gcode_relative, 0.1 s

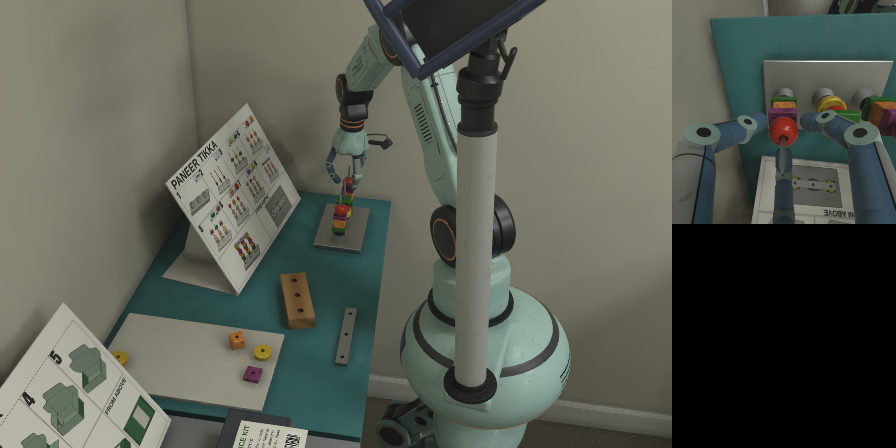R 347 -338 115, 0 0 -100, 28 96 0, 38, tips 0 -27 147, 23 13 147, -23 13 147. Base. Camera -152 996 978, 30 -76 -58, -92 -39 4

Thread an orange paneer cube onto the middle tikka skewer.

G91 G1 X0.0 Y0.0 Z9.0 A0.0 B0.0 C0.0 S38.3
